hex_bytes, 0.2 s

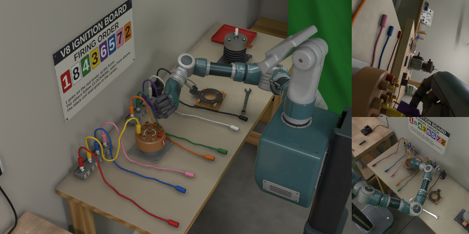R -76 1075 1300, -81 47 -35, 35 -9 -93, 4, tips 19 34 105, 18 60 107, 6 45 62, -10 43 55, -22 42 50. Base. Camera 1209, 0 64 77, 100 0 0

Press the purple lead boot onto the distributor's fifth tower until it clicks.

7397CD95D7AC6ED748FFF8078217F580D7E47F2800800800800800800800800800800800800
